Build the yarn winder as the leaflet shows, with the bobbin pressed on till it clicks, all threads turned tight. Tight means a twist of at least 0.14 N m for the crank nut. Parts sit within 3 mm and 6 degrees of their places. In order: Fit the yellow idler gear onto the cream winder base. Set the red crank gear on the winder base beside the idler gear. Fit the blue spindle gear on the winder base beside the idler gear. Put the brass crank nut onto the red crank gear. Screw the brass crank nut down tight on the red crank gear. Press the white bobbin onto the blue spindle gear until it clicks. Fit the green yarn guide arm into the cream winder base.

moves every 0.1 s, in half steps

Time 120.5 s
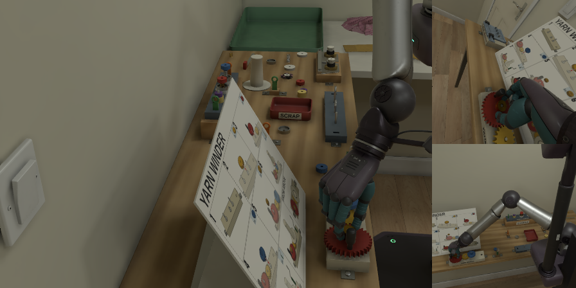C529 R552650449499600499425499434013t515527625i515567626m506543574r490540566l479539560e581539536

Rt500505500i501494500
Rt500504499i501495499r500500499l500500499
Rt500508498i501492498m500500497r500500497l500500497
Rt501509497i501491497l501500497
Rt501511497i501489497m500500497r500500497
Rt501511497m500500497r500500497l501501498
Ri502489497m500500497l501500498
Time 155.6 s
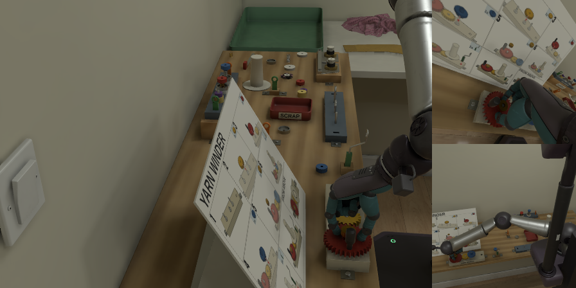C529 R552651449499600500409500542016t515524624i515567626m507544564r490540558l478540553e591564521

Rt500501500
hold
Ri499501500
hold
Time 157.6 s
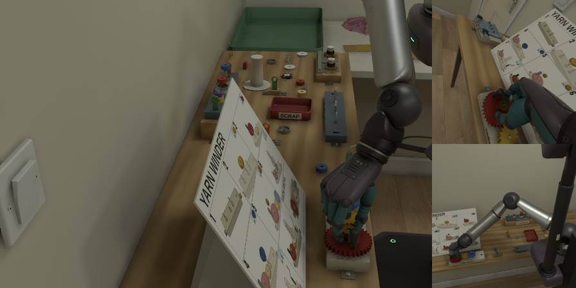C529 R552651449499600500418499442015t516526624i515569626m506544571r490540564l478539558e575546539

hold
hold
Ri500500499m500500501
hold
Rl501500501
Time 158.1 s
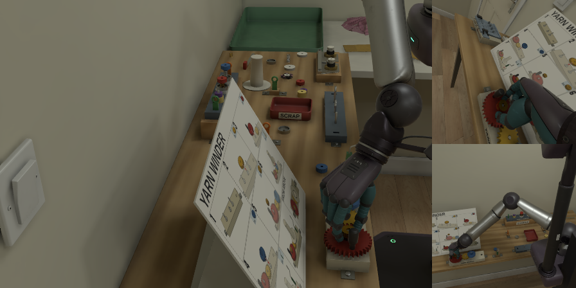C529 R552651449499600500418499443015t516526624i515568625m507544572r490540565l479539558e575546539

Rm500500501r500500501
Rm500500502
Rt499505500i500497501r500500501l500500501
hold
Rt500505500i500496500
Rt500500499i500493500
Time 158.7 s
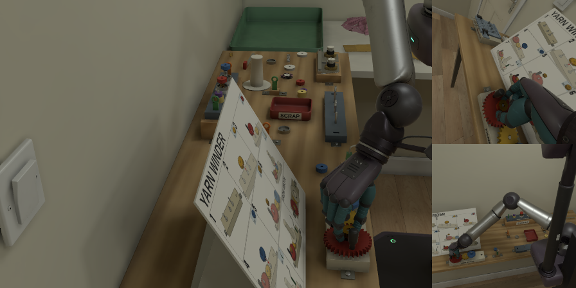C529 R552651449499600500418499443012t515528625i515566626m507544574r490540566l479539559e575546539

R502500501t501505499i501494499
R502502501t501510497i502490497m500500497r500501498l500500498
Rt501515496i502486495r500500497l501500497
R503504502m500500497
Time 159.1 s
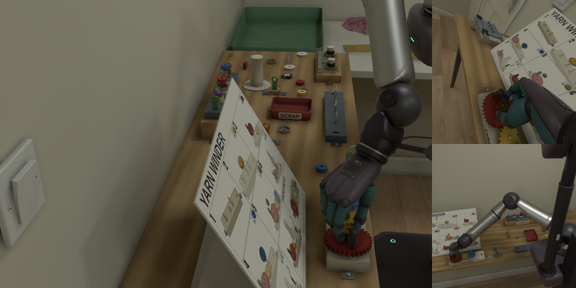C529 R552651449499600499418499443010t515528624i515564625m507544572r490541564l479539558e575546539

R503502502m500500497r500500497l501501497
Rm500500497r500500497
Rm500500497l500500498
Rm500500497r500500497l500500498
hold
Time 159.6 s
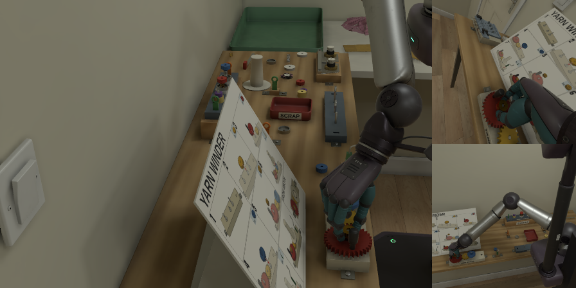C529 R552651449499600499418499443010t515529624i515564625m507544567r491540560l479540554e575546539

Rm500500497r500501497l500501498
hold
Rm500500497l500501498
Rr499501499
hold
hold
Rm500501499r500501499l500501500
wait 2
R503502502500502500500
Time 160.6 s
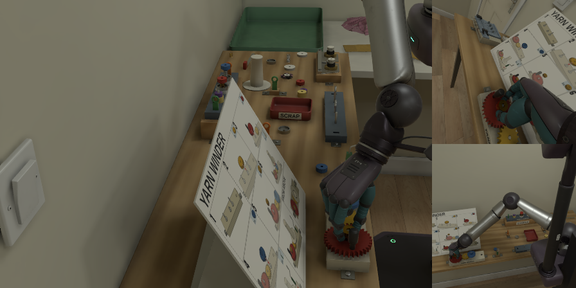C529 R552651449499600499418499443011t515529624i515564625m507545563r490542556l478542551e575546539

R503502502500514500500
R503502502500526500500
R503502502500536500500
R503502502500538500500
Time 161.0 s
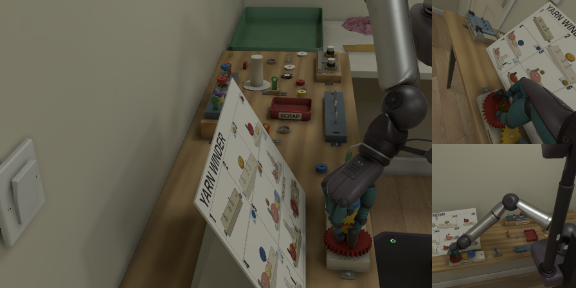C529 R552651449499600499412499453010t514529624i515564625m507545563r490542556l478542551e577547537

R502502504500540500500
R502502504500540500500t505514496r500501499
R502502504500540500500
R502502504500540500500
